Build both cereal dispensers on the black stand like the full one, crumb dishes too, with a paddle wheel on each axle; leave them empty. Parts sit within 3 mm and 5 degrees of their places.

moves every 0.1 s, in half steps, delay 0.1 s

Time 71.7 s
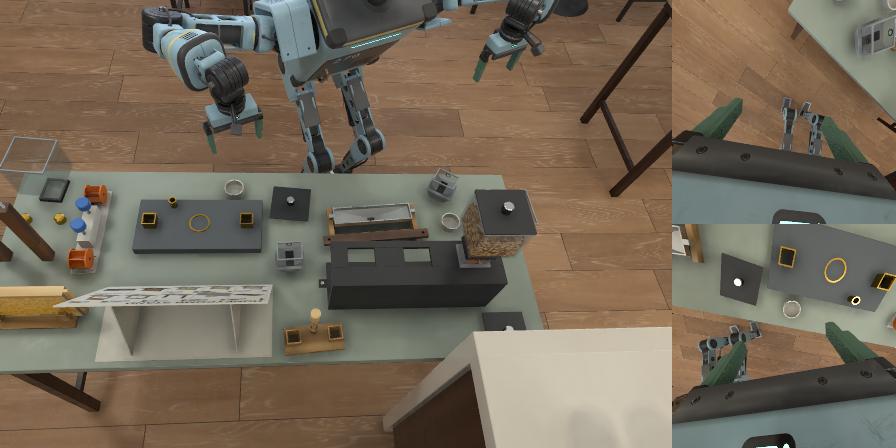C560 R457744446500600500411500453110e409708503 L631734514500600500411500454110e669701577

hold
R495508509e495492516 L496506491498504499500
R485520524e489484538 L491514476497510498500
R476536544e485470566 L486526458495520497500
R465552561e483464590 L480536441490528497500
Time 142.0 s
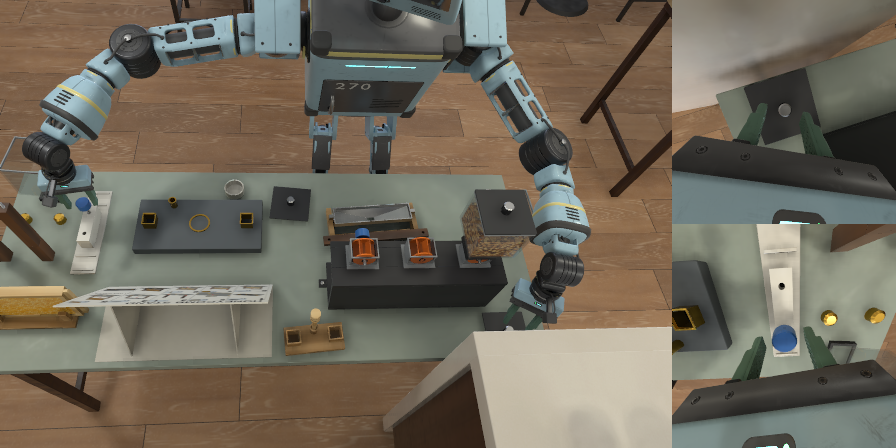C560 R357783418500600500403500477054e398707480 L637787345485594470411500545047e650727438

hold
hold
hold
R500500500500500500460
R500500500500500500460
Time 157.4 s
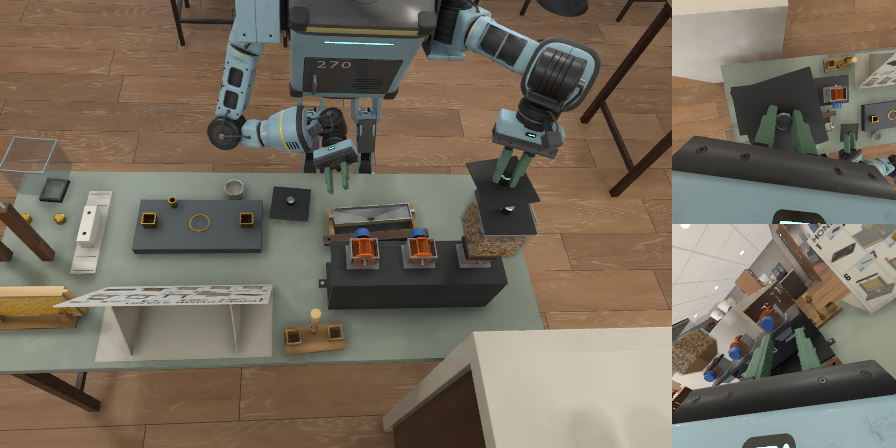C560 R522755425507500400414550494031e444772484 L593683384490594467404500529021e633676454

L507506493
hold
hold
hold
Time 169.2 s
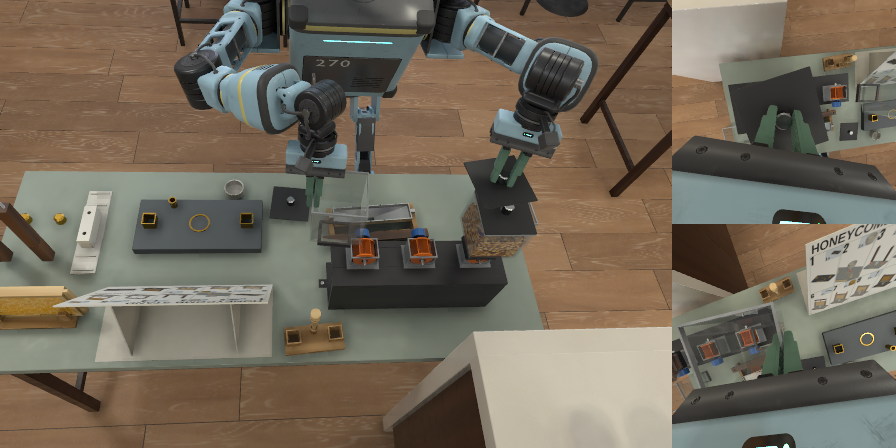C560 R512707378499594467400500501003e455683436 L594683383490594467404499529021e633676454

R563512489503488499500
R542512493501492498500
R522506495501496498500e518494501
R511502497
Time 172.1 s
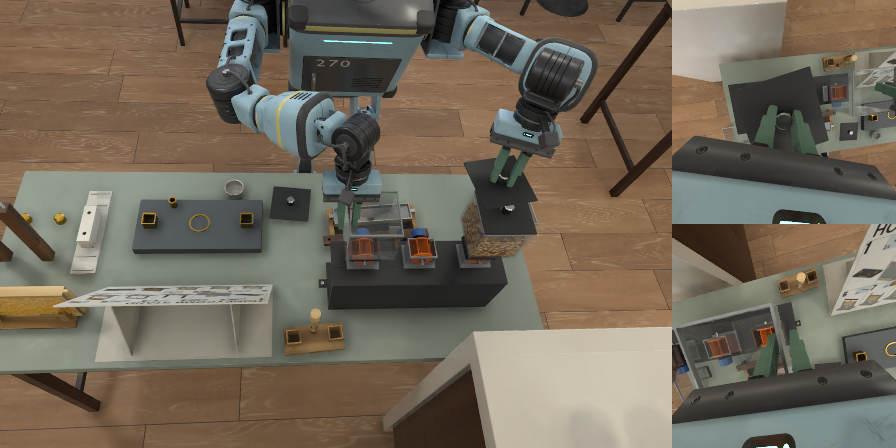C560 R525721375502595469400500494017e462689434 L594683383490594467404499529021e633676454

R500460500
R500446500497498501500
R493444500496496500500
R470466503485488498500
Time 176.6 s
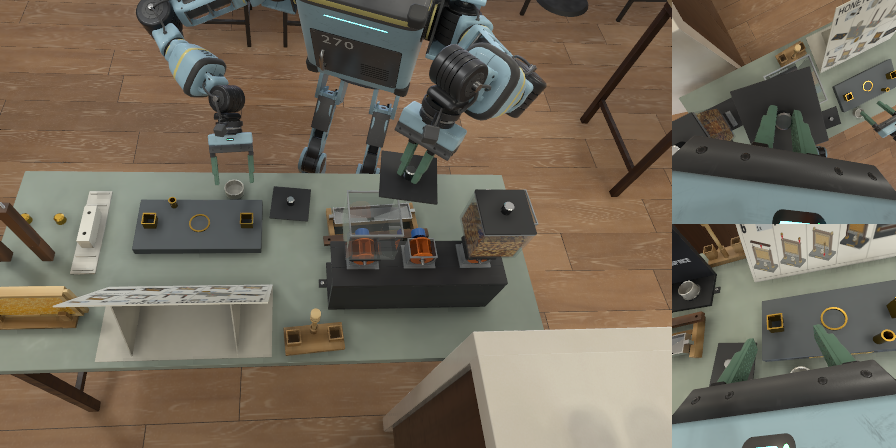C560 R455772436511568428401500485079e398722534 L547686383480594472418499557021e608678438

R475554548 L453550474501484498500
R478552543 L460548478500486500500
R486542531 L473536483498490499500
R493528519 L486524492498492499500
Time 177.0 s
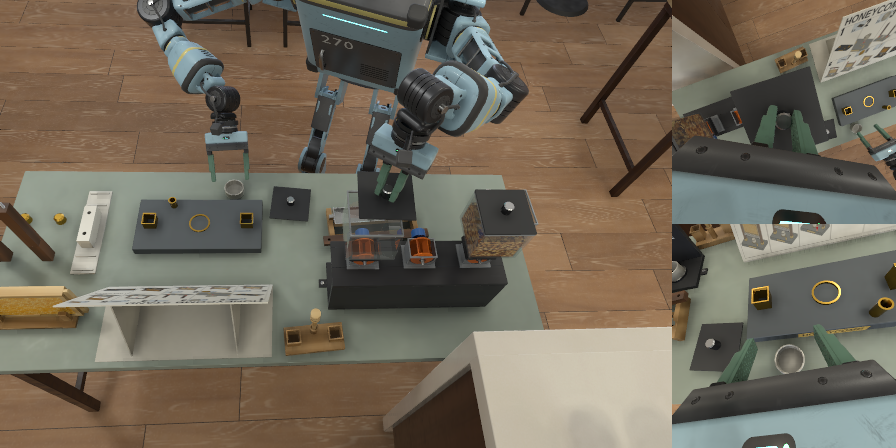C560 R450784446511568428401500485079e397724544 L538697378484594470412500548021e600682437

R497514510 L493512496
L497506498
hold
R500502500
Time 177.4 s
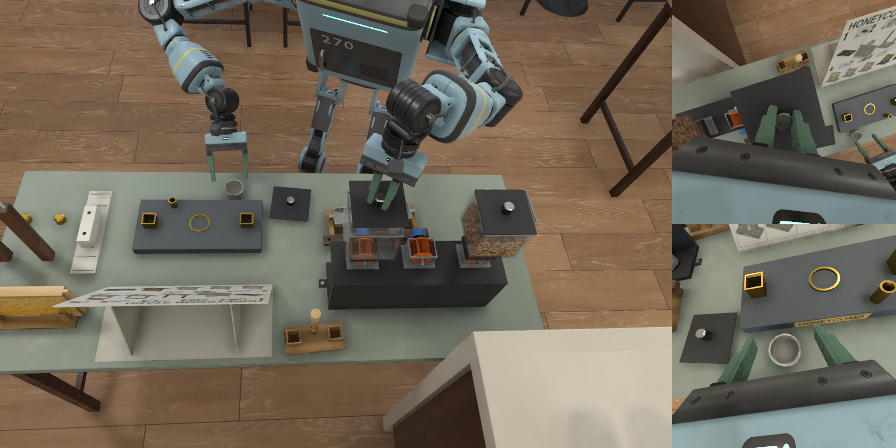C560 R450787448511568428401500485079e397725545 L536699377484594469411500546021e599682436

hold
R500500500
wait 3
L501498498
hold
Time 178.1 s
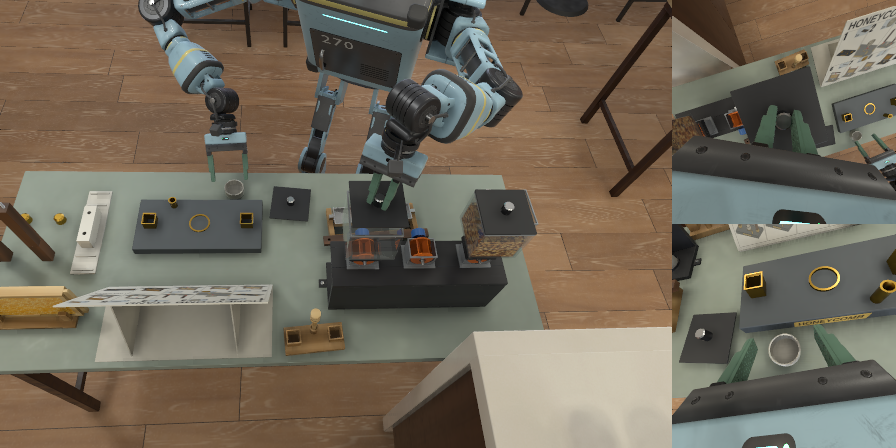C560 R450787447511568428401500485079e397725545 L536699377484594469411500546021e599682436

hold
hold
L500510504502500501500
L498520508
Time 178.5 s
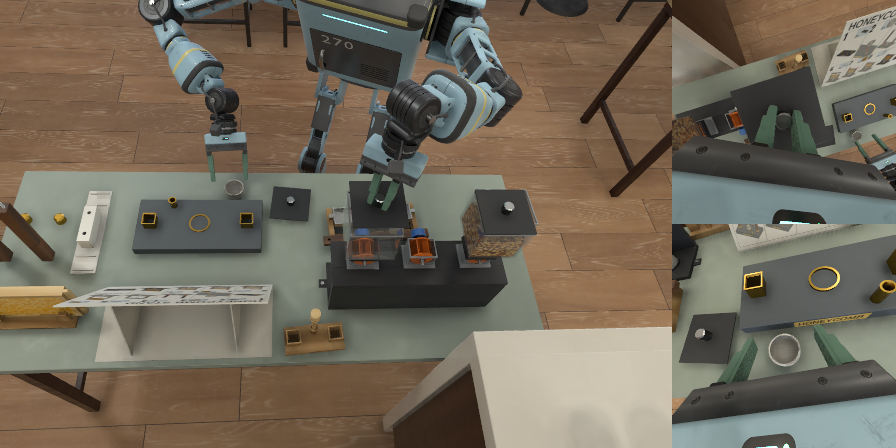C560 R450787447511568428401500485079e397725545 L536700377484594470411500546021e599683436

L498524503
L499522502
L500520500
L500518500
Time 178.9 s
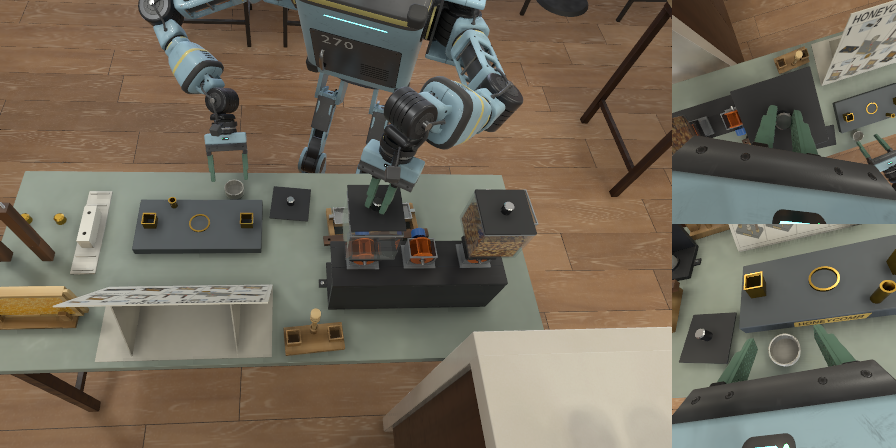C560 R450787447511568428401500485079e397725545 L536705378484594470411500546021e601686436

L500516500
L500514500
L500508500
hold
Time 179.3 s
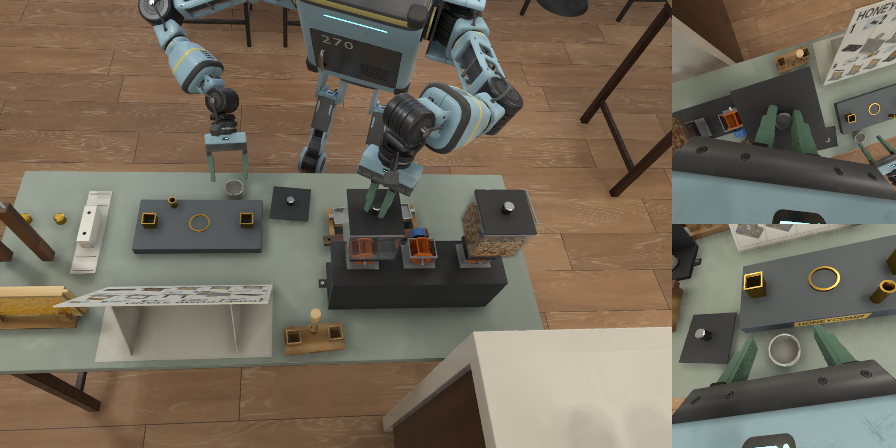C560 R450787448511568428401500485079e397725545 L536708378484594470411500546021e602688435

L500504500
hold
R500502500
R505516499
R510532499
R510540499
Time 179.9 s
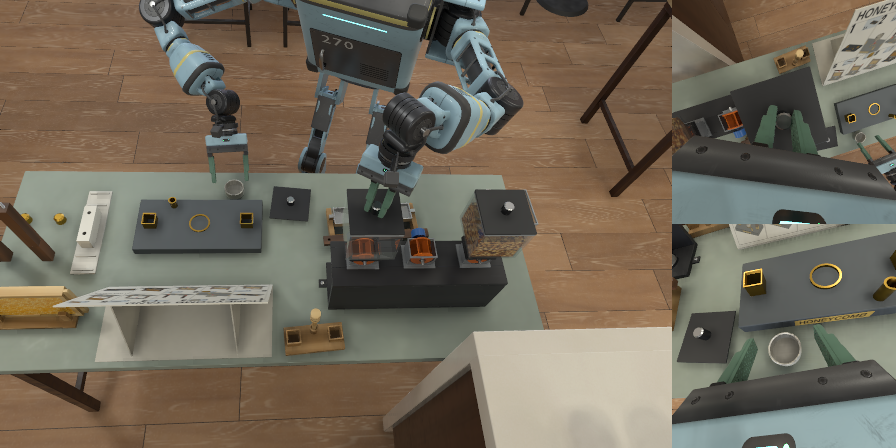C560 R451790447511568428401500484079e398727544 L536708378484594470411499546021e602688435

R508540498
R504536498e507516493
R500530500e506510494
R500516500
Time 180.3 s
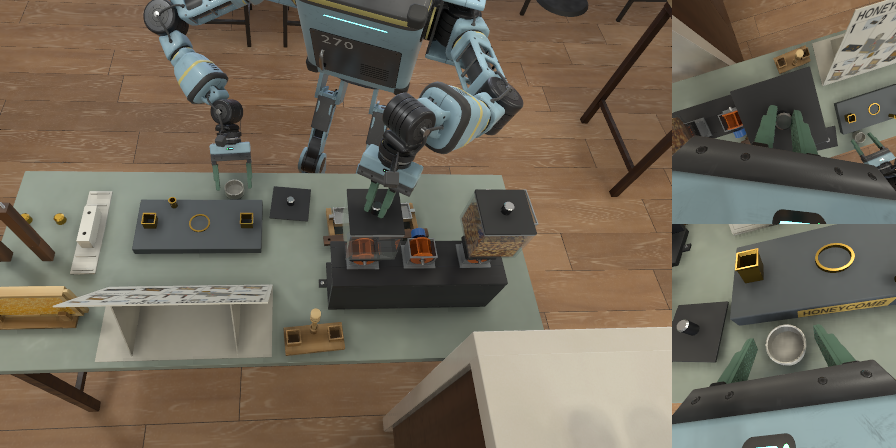C560 R452798447511568428401500485079e400731542 L536708378484594470411499546021e602688435

hold
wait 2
R500500500499500502493 L500504500501500498519
hold
R500500500500500500493
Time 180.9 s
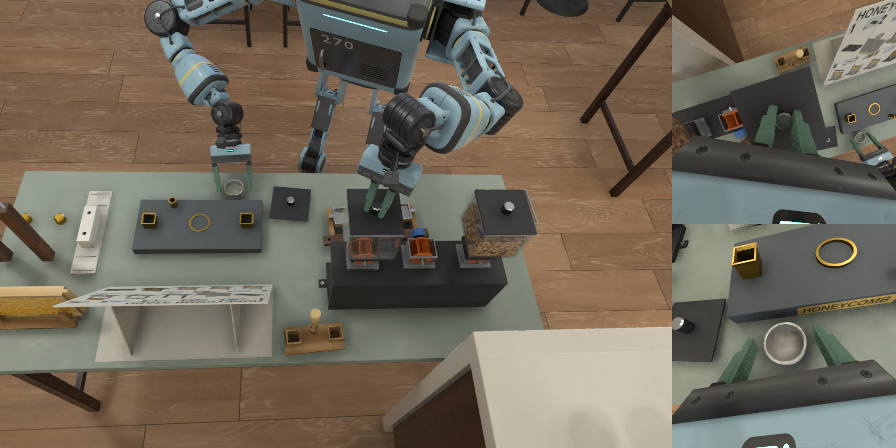C560 R452799447511568428401500484072e400732542 L536708378485594470411500546033e601688436

hold
R498500499500500500493
hold
R500502500500500500493
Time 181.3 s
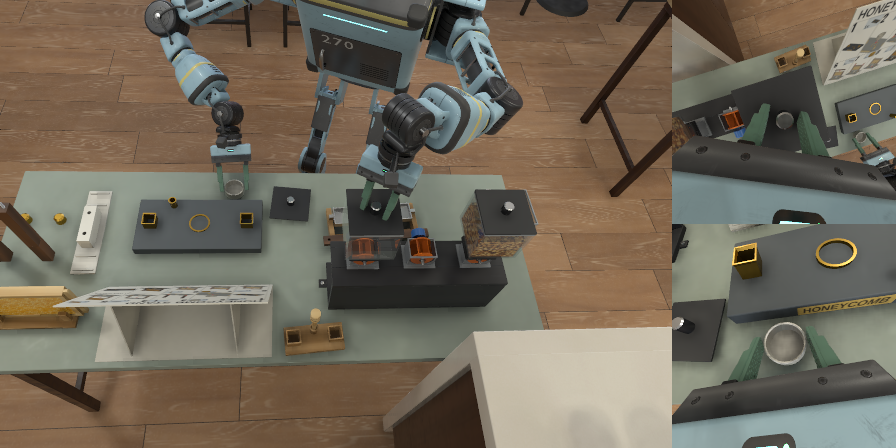C560 R452799447511568428401500484059e400732542 L536708378485594470411500546040e601688435

hold
R500502500500500500493
hold
R502490501 L499492502
R501470503500502500500 L499476506
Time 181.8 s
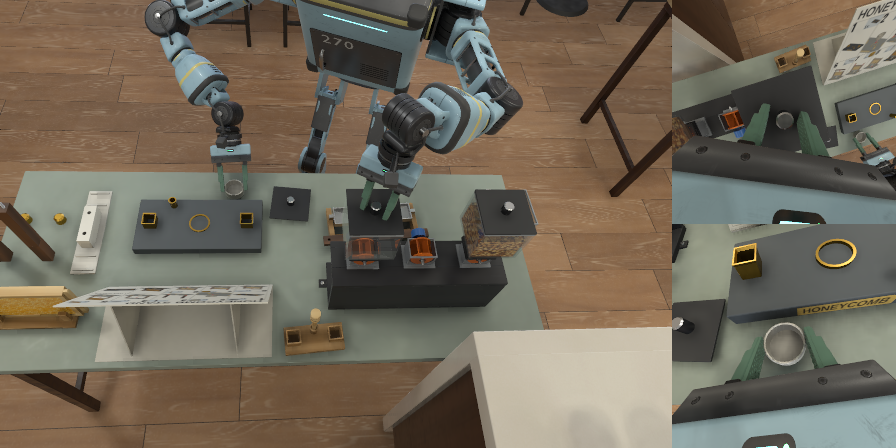C560 R452799447511568428401500484054e400731543 L536708378485594470411500546040e601687436

R509448501500512500500 L506460520500498500500e509476505
R523432500501524498500 L522458541500494500500e531478507
R537426492500532500500 L540476557500492500500e560498509
R550430479500534500500e528526428 L555510567502492501500e578516510
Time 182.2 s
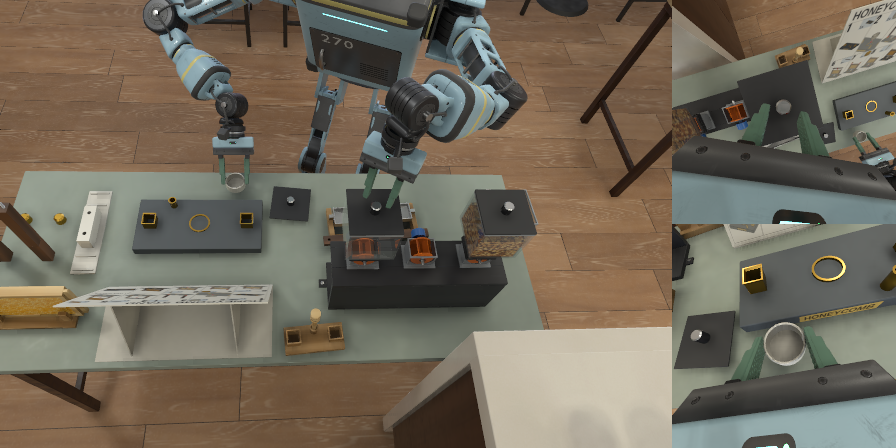C560 R455786447502568427400500497054e401731539 L539700385485594470410500543040e608684437

R558434467500534500500 L562536568503490499497e590522517
R557434460499532502500 L559544564500490500500
R551456470500528500500 L558568559503492499497
R536464475500520500500 L557566553503492499500
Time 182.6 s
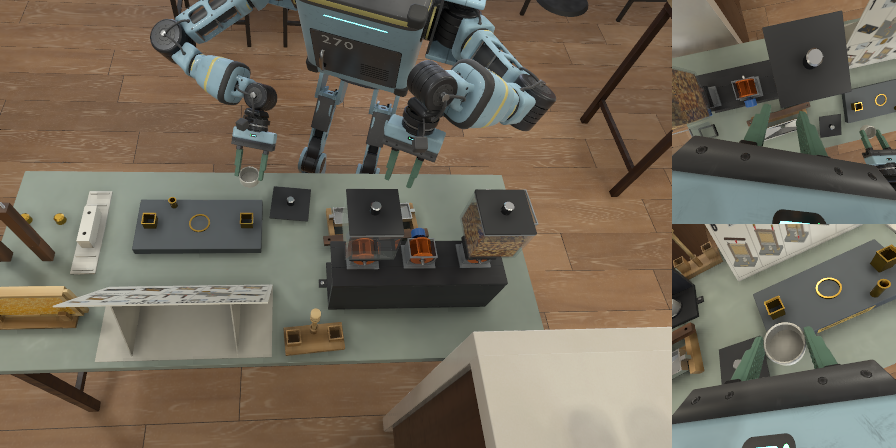C560 R467773440484568429402500521054e411737518 L553709399488594469407500537034e627691441

R520480486500510500500 L554572549503492499500
R508492495 L554576547503492499500
L553576544503492499500
L552578541503492499500e561526542
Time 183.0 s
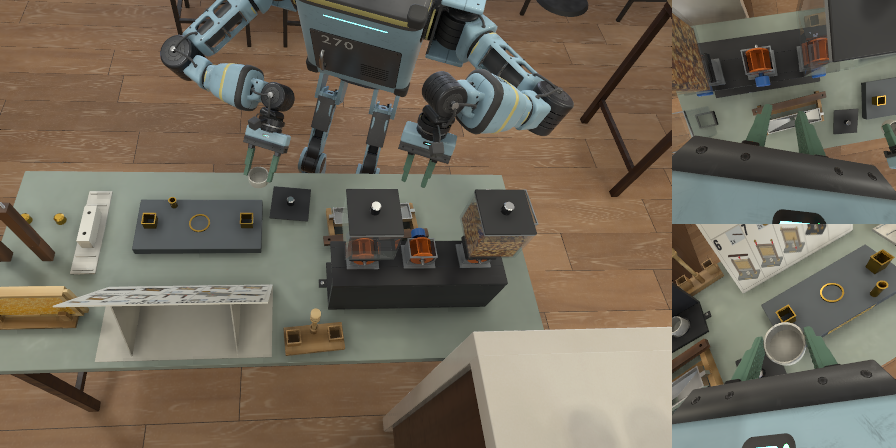C560 R471769438479568430404500528054e415738514 L565725410490595470405500531034e642699448

L548576536503492499497
R500502500 L544566532501494498500
L534552525501496498500
L525540520500496500500
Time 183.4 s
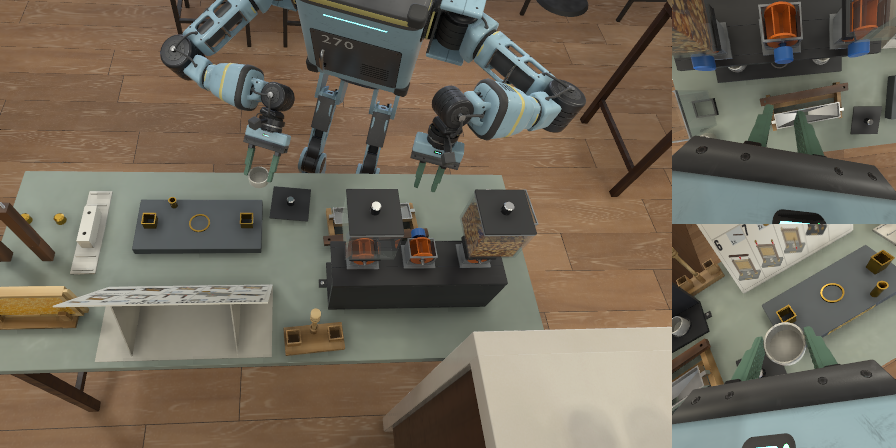C560 R471769438480568430404500528054e415738514 L575740417492595470403501526031e652704456

L516524512
L506510506
L502502501
hold
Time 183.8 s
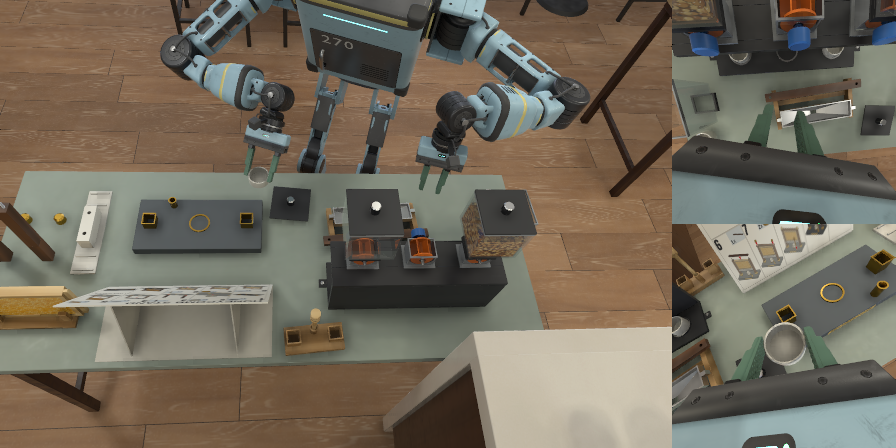C560 R471769438479568430404500528054e415738514 L578745419492595470403500525031e655705458

hold
B501502503
B502507512
B505514525
L504502498 B507521536
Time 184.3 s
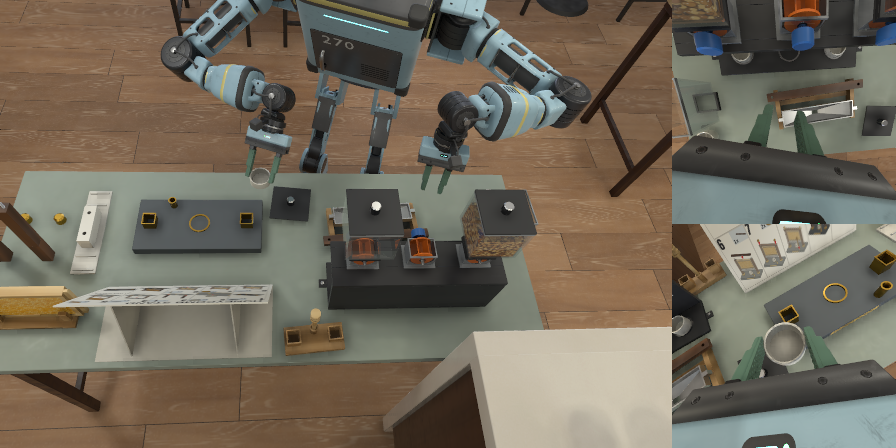C560 R475769435481568429403500526054e419738507 L583744419494595470403501522031e661705461

B508528546
B509532552
B509532555
B509532554
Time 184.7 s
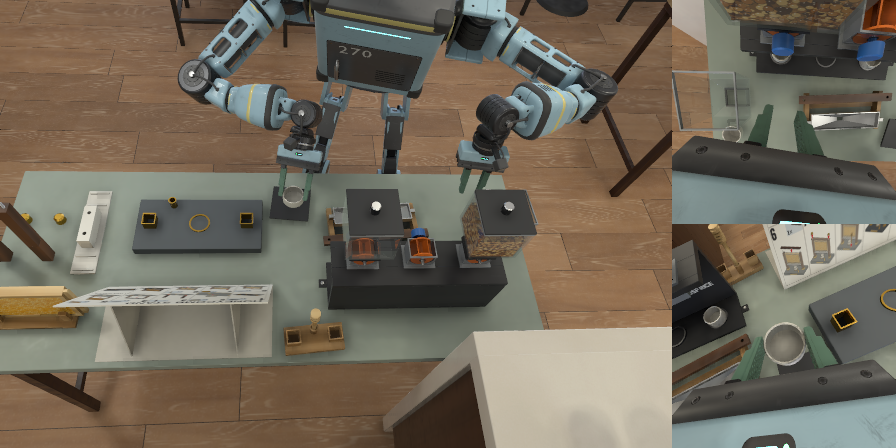C560 R504769420492568427401500511054e438738482 L613745420498595469400500508031e685705473

B509530550
B508525543
B506519534
B504513522
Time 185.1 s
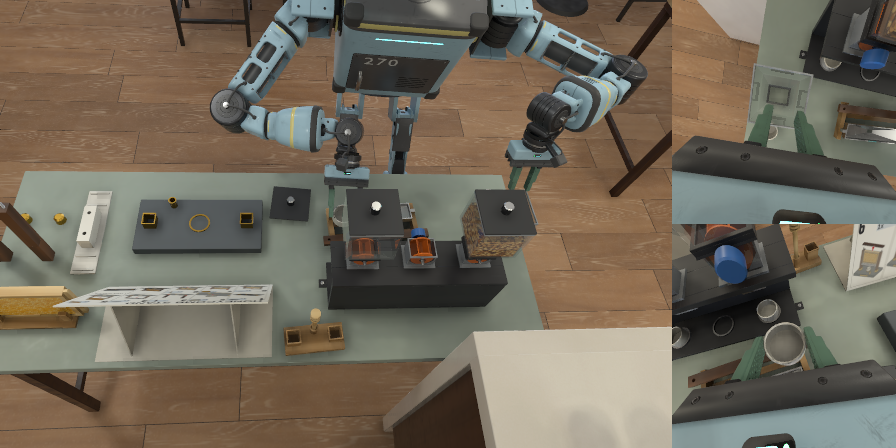C560 R535769409502568427400500497054e459738462 L642745424502595469400500493031e704705487

B502505509
hold
hold
hold
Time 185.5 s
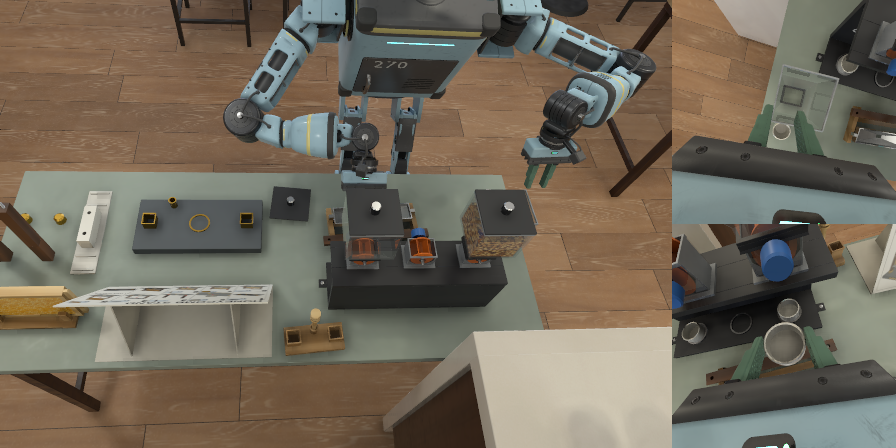C560 R540769407504568427400500494054e461738460 L647745426503595469400500491031e706705488

hold
hold
hold
hold
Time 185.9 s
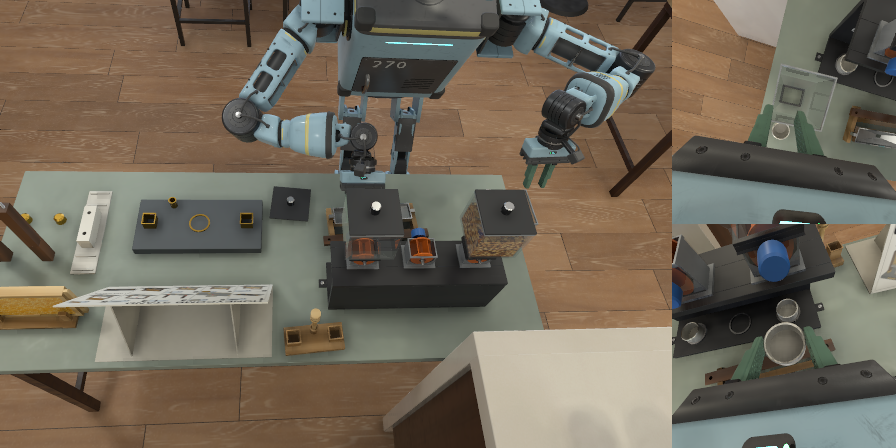C560 R540769407504568427400500494054e461738460 L647745426503595469400500491031e706705488

R518508494500508500500 L507508493
R539520486500518500500 L516520482
R561532476502526501500 L526532473
R574538470502534501500 L529536468
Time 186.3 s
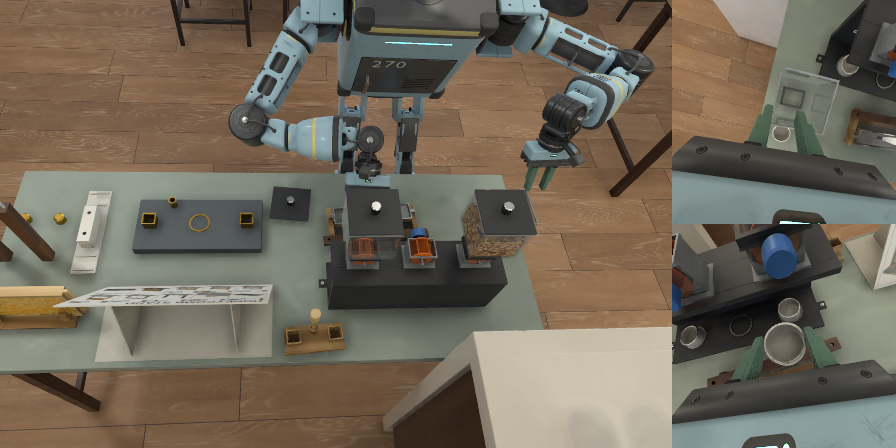C560 R545772405498568427400500503054e474743456 L649748423503595469400500491031e706706489

R581538467500538500500e633526474 L523534474
R579536466500538500500e631514481 L513526487
R574536463500536500500 L506514494
R563534466500534500500
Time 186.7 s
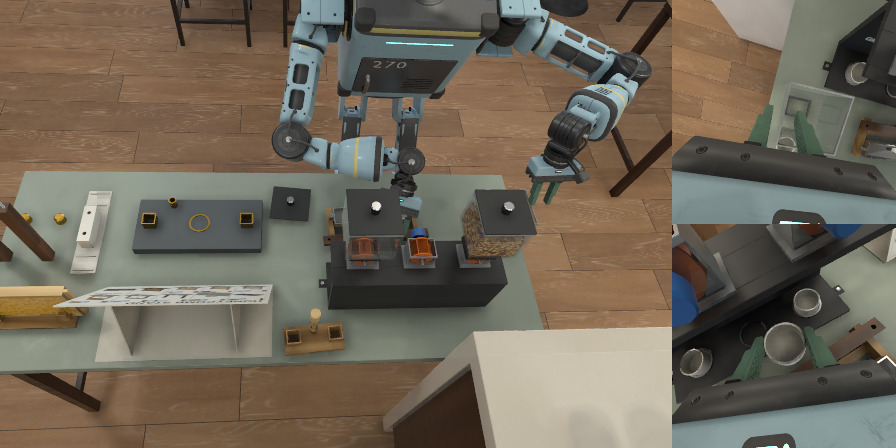C560 R563780397477569431405499531054e503747451 L653754418503595470400500491031e706708489

R544528473498526499500
R529520483498516499500
R513512489498508499500
R505504496500504500500
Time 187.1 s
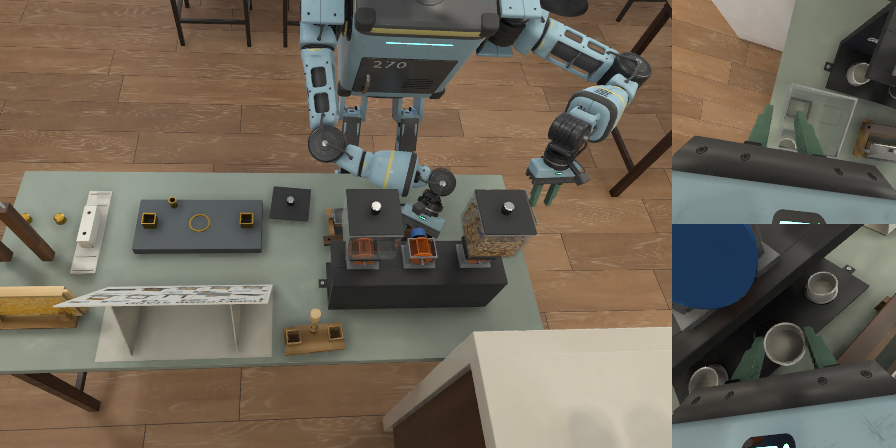C560 R572785391465568436412500547054e518747452 L653754418503595469400500491031e706708489

R501502498
hold
hold
hold
hold
